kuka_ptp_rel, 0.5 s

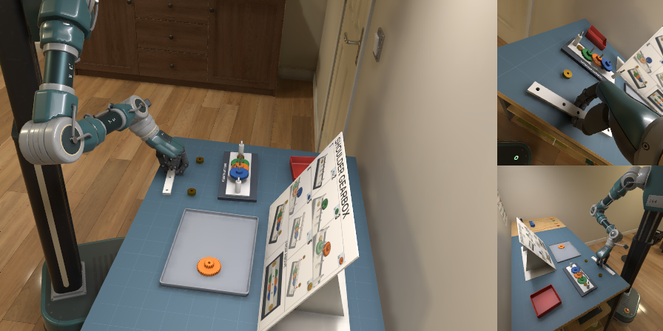R joints -20 46 -43 126 -22 -72 86, 274 -172 14, 0 1 -100, 94 -35 0, 17, tips 15 30 124, 24 62 125, 6 63 125, -10 43 56, -22 42 51. Torso joints 826. Base. Camera 85 -1275 801, 30 77 -57, 94 -32 7

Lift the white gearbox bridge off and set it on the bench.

PTP_REL {A1 -0.19, A2 0.01, A3 -0.01, A4 -0.11, A5 -0.24, A6 0.27, A7 0.24}
GRIP(29.7)
SET_thumb({thumb_x -1.2, thumb_y -13.7, thumb_z 1.8})
SET_index({index_x 0.3, index_y 11.7, index_z 0.8})
SET_middle({middle_x 0.2, middle_y 10.1, middle_z 1.2})
SET_ring({ring_x 0.1, ring_y -1.2, ring_z 1.1})
SET_little({little_x -0.3, little_y -1.0, little_z 1.1})
